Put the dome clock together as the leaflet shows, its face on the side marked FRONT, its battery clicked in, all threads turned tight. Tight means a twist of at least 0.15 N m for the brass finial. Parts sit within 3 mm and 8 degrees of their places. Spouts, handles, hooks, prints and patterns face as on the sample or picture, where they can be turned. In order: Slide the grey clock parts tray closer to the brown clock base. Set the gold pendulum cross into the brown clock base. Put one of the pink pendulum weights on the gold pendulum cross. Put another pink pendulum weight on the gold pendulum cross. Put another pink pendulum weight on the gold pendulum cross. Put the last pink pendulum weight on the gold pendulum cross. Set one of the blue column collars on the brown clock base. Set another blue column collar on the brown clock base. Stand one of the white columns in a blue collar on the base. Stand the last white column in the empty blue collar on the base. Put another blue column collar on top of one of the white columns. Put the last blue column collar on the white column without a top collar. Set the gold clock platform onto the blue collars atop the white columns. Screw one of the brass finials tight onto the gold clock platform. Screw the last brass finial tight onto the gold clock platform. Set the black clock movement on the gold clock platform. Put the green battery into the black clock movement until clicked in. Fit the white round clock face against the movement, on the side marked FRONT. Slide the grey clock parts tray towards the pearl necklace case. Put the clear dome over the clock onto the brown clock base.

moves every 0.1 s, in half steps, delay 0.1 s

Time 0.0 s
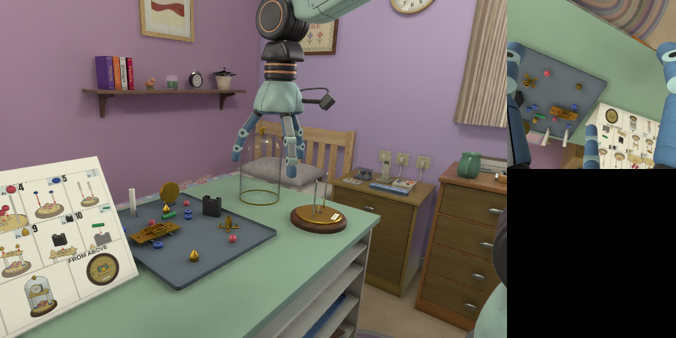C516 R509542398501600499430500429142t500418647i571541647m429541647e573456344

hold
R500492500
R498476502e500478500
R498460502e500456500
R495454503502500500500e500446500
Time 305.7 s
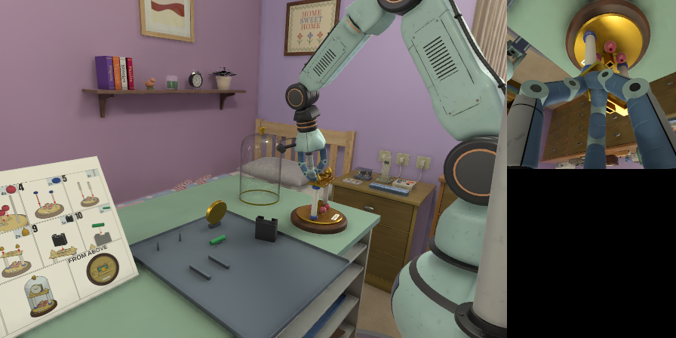C516 R547574477524597504537487592007t500486645i511495644m507506639e573458421

R508506500498532500500i493507502m490497507
R509506498498518500500t500506498i489505497m492496503
Rt500515493i478499488m502490496
Rt500523488i469494478m511485487
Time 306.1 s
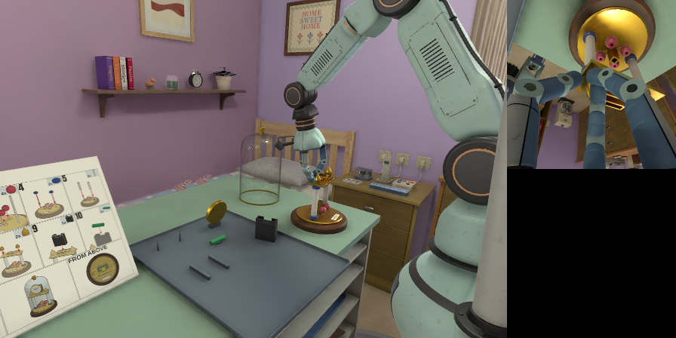C516 R547574478525597499553487584011t500481646i512495647m507505640e572459423

R509506498t500519490i469494478m512484487
R500500500500500500500t500513493i473497483m509486490
R500500500t500508496i477500488m504489495
Rt500504498i482502492m500492498
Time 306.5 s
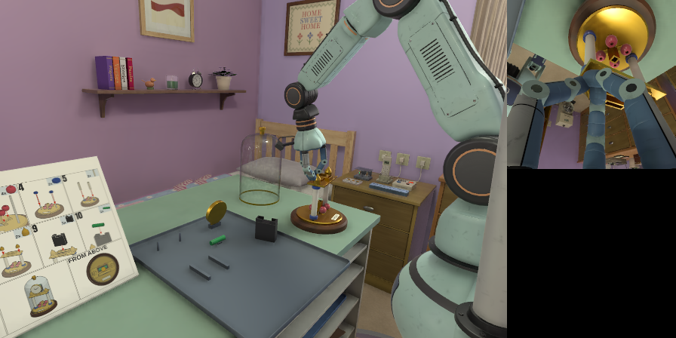C516 R547574478525597499553487584005t500490643i510493644m508504639e572459423

Rt500500501i487505497m496494502
Rt500498501i489507498m493496503
R500500500
Rt500501500i488505497m495495502
Rt500502499i487504496m497494501
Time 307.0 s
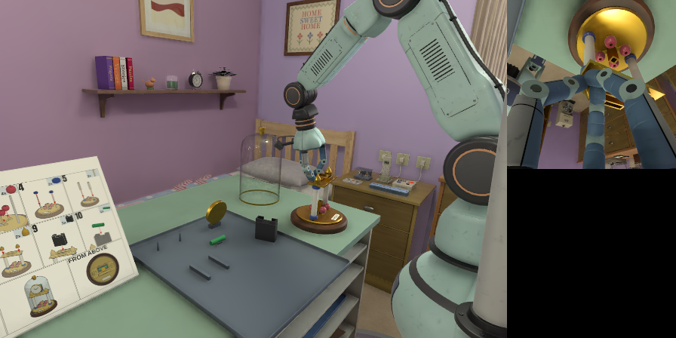C516 R546574478525597500553487584005t500487644i510494645m505504641e572459423

Rt500503499i486504495m498494500
Rt500504498i486501494m499494499
R505502497498490500500t500501499i490503496m495496501
R505502497494480501500t500494501i500509499m485502504
R505502497494484501500t500489502i510514501m475508506
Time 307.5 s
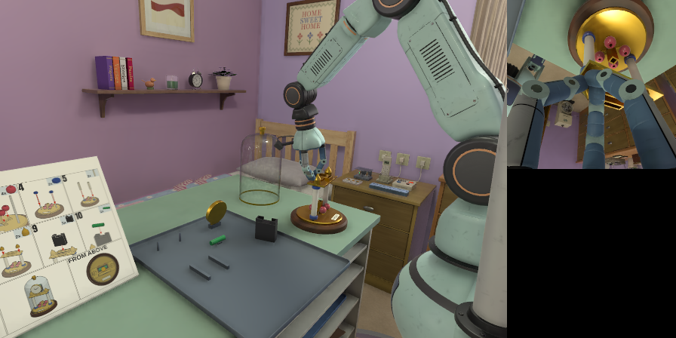C516 R546574478525597500551487585005t500488644i510494645m506504641e572459423

R505502497498492500500t500489502i512515501m473509506
Ri510511502m470509508
Ri505507501m470507507
Rm471504507
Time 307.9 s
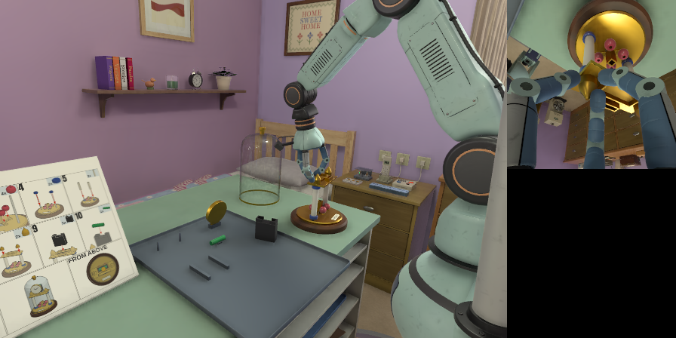C516 R546574478525597500544489589023t500476646i520508646m494512641e572459423

Ri499503500m491500502
Rt500501500i499501500m503499500
R500500502500496500500m507498499
R500500500500490502500m507498499
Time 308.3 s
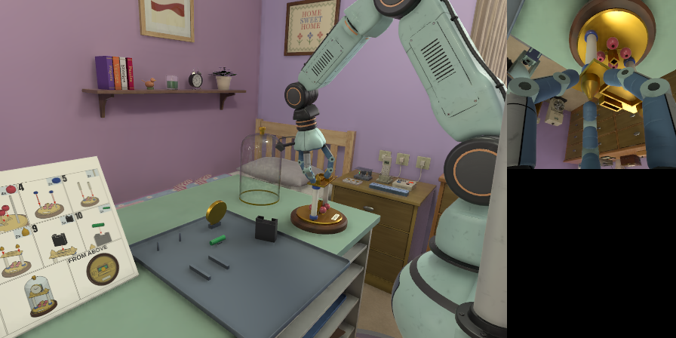C516 R547574478525597500544489589038t500476646i521512647m471515648e573459422

R502498498500482502500t500499500m504499499
R502498498500474502500t500503499i495497498m505498498
R502500498499468504500t500500501i499500500m503499500
R502500498499464504500t500502500i497498499m503498499
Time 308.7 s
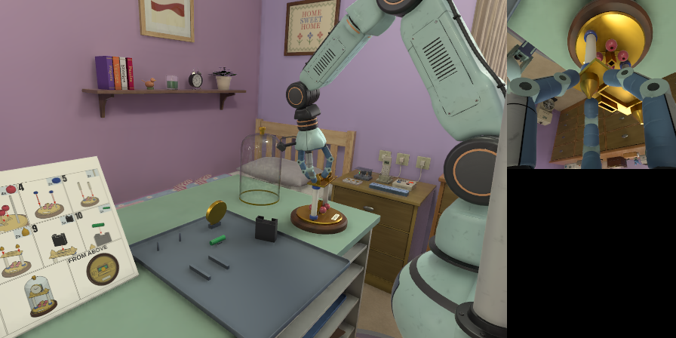C516 R547574478523597503529490595030t500477646i519511646m478513646e574457421

R502498498500464502500t500499501i502501501m501499501
R500498498500466500500t500499500
R500498498502464500500
R503500496502464500500
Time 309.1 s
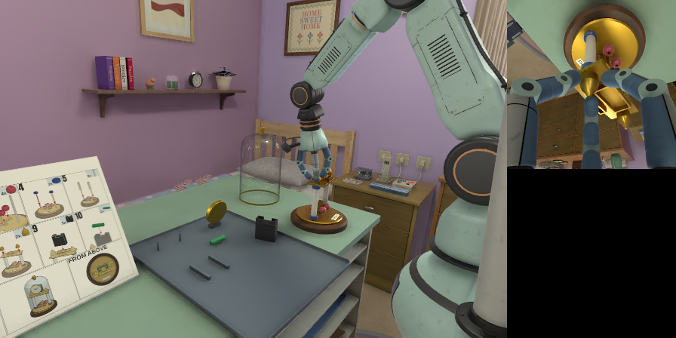C516 R548574477520598508507491599029t500477647i519511646m480512646e575456419

R502500498502464500500
R502498498502464500500
R502498498502464500500
R503500496502464498500
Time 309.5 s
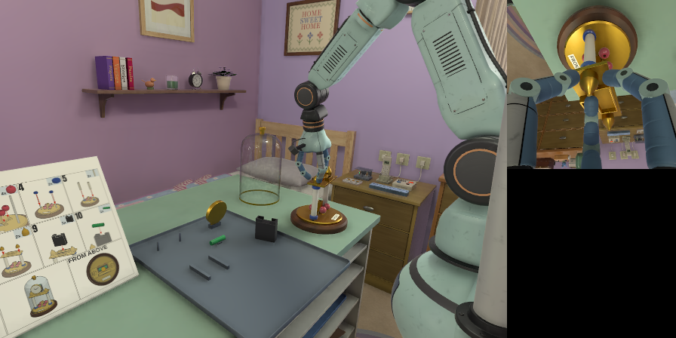C516 R548573477516598515479489597030t500476647i520511647m480511647e577454416

R502500498502464498500
R502498500500464498500
R502500500498466500500
R502500498498466500500
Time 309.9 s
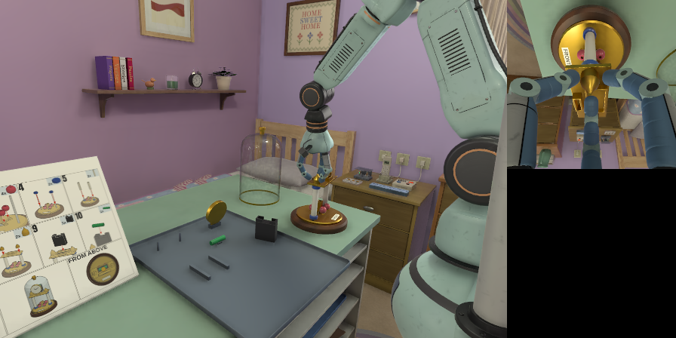C516 R548573477512597520453488587030t500476647i520511647m480511647e579453413

R502500500498464500500
R502500500498464502500
R500502500498464502500
R502500500500464500500
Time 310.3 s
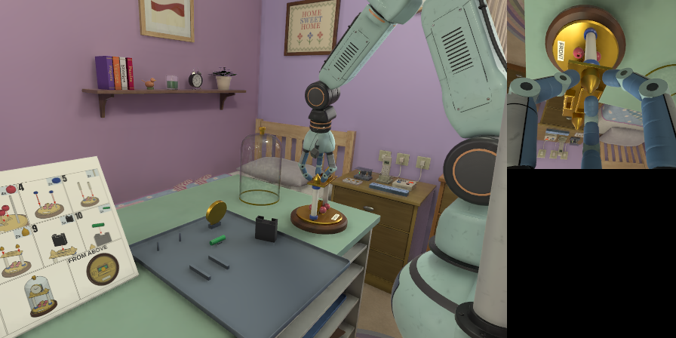C516 R548573477506598520429490569030t500476647i520511647m480511647e581451412

R502500500500464500500
R502500498500464500500
R502500500500464500500
R500500500502466502500
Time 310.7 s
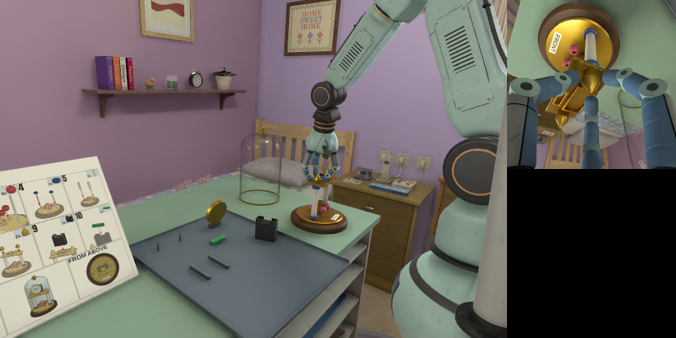C516 R549573477500598521414490550030t500476647i520511647m480511647e583451411

R500502500502464502500
R502502498502464500500
R502502498502466498500
R502502500504470501500
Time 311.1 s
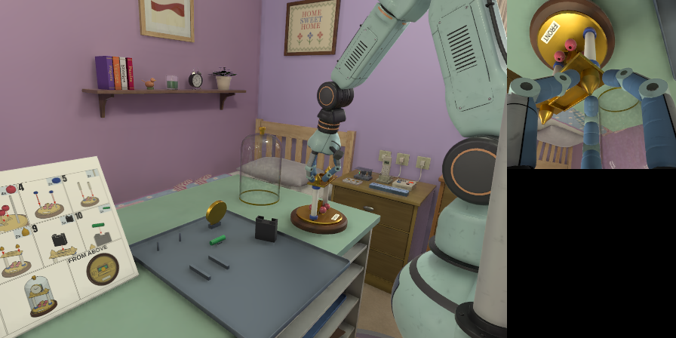C516 R549574477493598521404488525030t500476647i520511647m480511647e584450411

R500504500504476501500
R500508500502484500500
R500508500500492500500
R500504500500498500500
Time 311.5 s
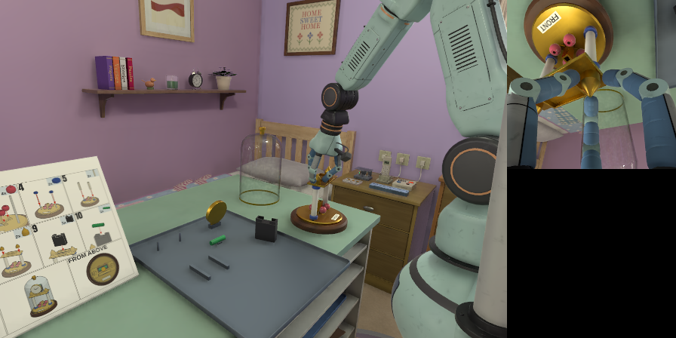C516 R549575477489597522401487507030t500476647i520511647m480511647e585450411

hold
hold
R502500500t500505500i495497500m505498500
hold
Rt500505500m505497500
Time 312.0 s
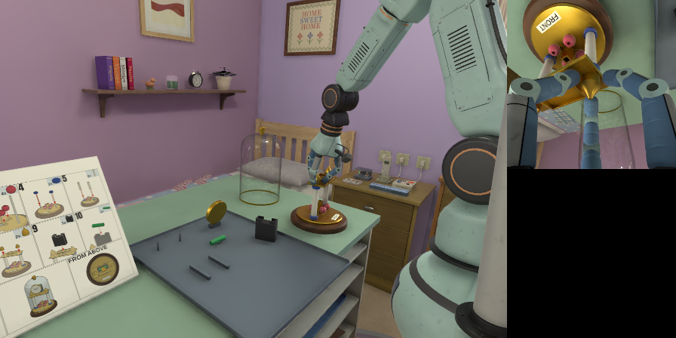C516 R549575477489597522401487506029t500477647i519511647m480511647e585450411

Rt500505500i495497500m505497500
Rt500500499i499500500m505497500
Rt500502499i498499499m502499499
Rt500510495i487492492m512493492
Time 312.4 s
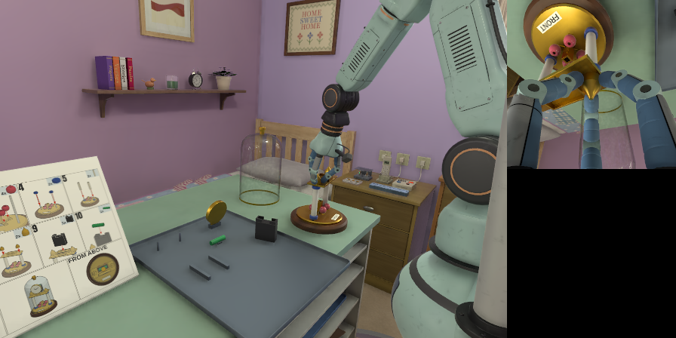C516 R549575477489597522401487506021t500481647i516509648m485509648e585450411

Rt500518492i478487487m520488487
R500500498500502500500t500518492i478488487m520488487
R500500498500516500500
R498500500500530500500t500516492
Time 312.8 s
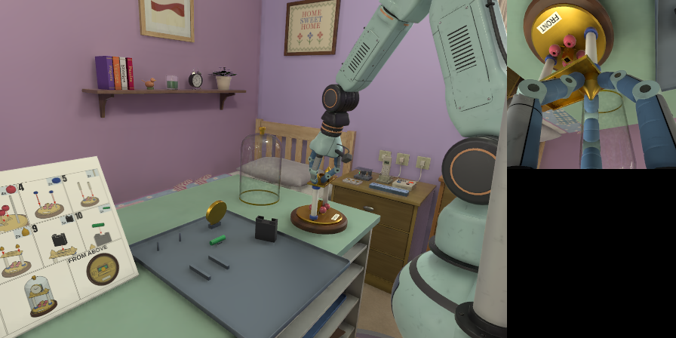C516 R549575477489597522401487508017t500483646i514508646m487508646e585450411

R498500500500538500500t500517491i478488486m521487486
R498500500500540500500t500519489i474488483m522485484
R498500500498540500500t500522488i471487481m524483482
R498500498498538500500t500523487i469488479m523481481
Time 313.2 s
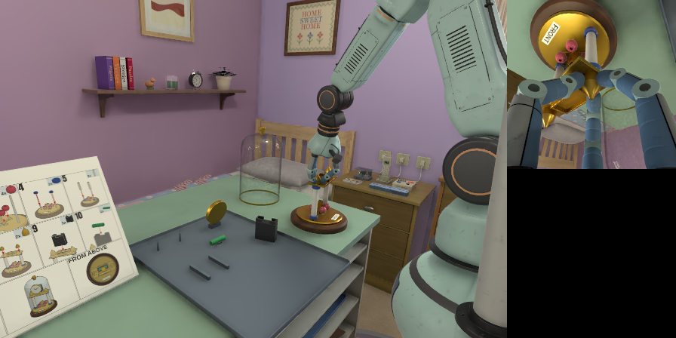C516 R549575477496597524407488535017t500483646i516506646m489510646e584451411

R498500498500528500500
R498498498500520500500i469489480m521479482
R498498498500516500500
R498500498500514500500i469491480m520477482
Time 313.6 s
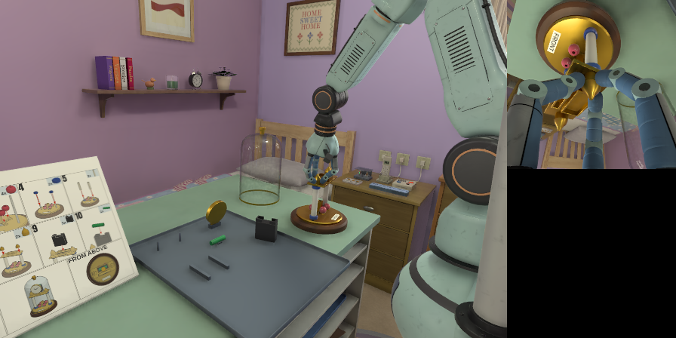C516 R549575477501597524416488553016t500483646i516504646m491511645e582451411

R498498498500512500500
R498498498500514500500i468493481m519475482
R498500498500514500500
R498500498500514500500t501523487i467495481m517474482
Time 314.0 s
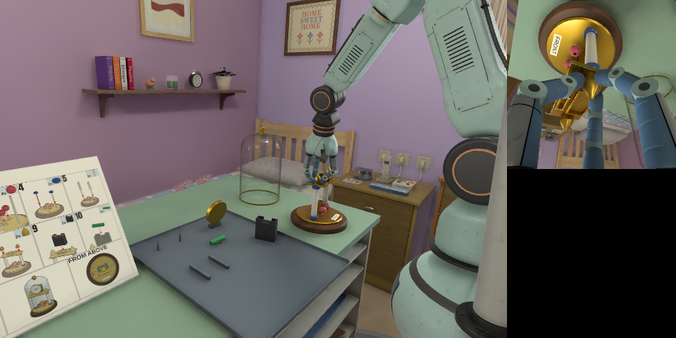C516 R549575477503597524421488561016t500483646i516503646m491512645e581451412

R500500500500498500500
Rt501523487i468496481m517472481
hold
Rt501523486i468497480m517471480
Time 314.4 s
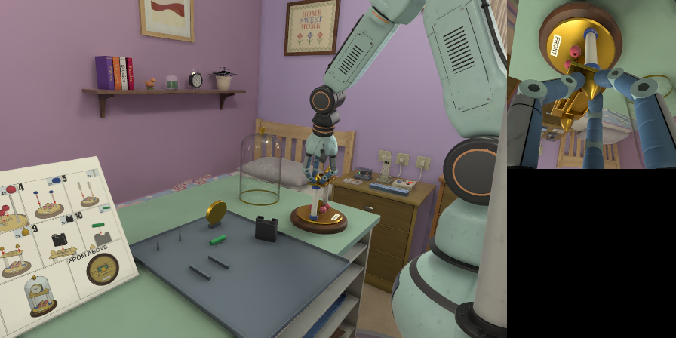C516 R549575477503597524421488560016t500483646i515503646m490511646e581451412

hold
R500500500500496500500t501515493i480495489m513482489
R500500502499486496500t500502499i496500499m502496499
R502500502499482496500t500498500i502501500m499501500
Rt500496500i503502500m497502500
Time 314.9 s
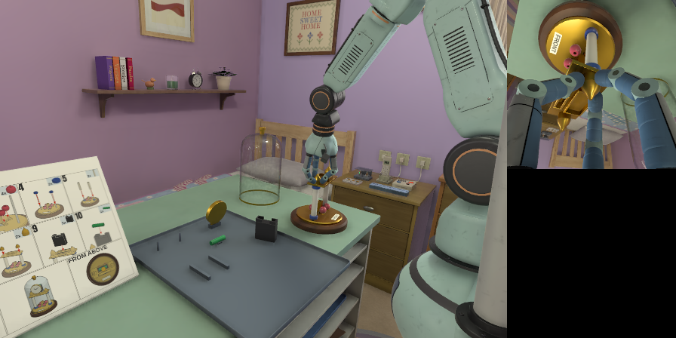C516 R549575477503597524416490554018t500482647i516504646m489512646e581451412

Rt500494500i505504500m493503500
R500500500500500500500t500494500i504506500m491501500
Rt500498500i503506501m493500501
Ri501504501m496499501
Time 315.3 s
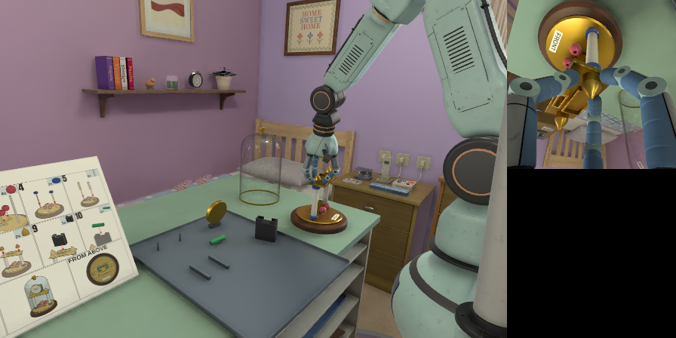C516 R549575477503597524415490551031t500475647i521510646m481514646e582451412

Rt500501500i500502500
R500496500m499499500
R500482500
R496470497
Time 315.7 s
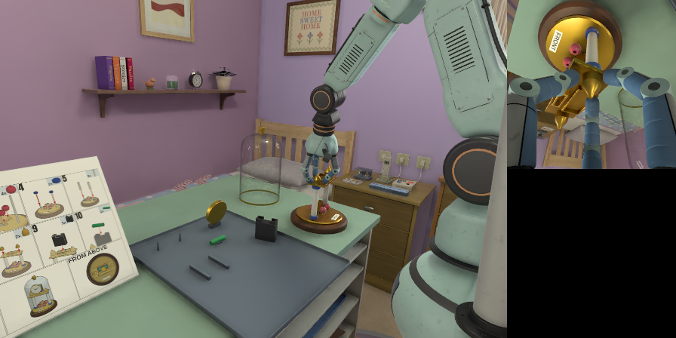C516 R549574477503597524415490551032t500476647i521511646m480513647e582451411

R489468492498504500500
R477478485496506501500t500491500i508505500m492504500
R460500477493510503500
R447524469491512504500
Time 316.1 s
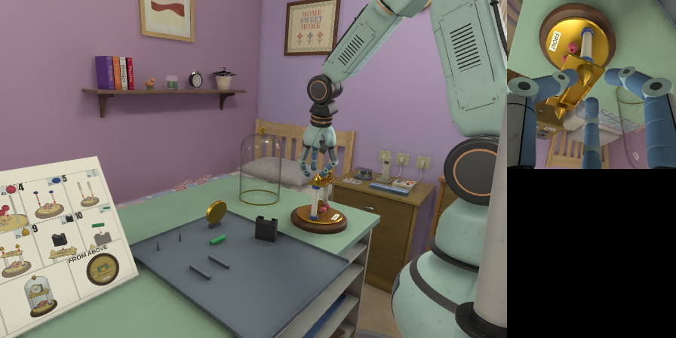C516 R545569474503598522417490555039t500472647i524513646m476514647e583450408

R437540460489514504500
R428544454487516505500
R426542454487518505500
R424538454489518506500
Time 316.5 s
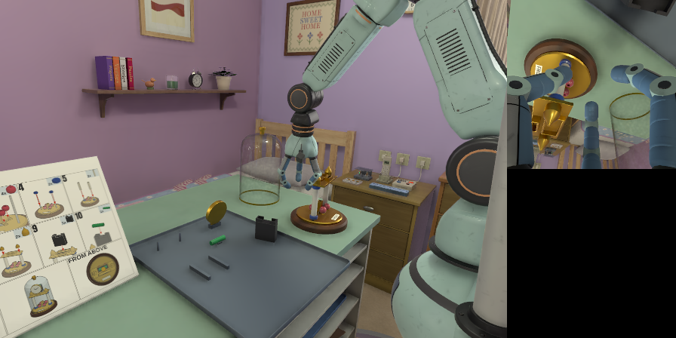C516 R531577465502599513424493565050t500467647i529516646m472516647e575453412

R424534452489518504500
R430534453487516503500
R439542461487514503500
R455546472491514504500
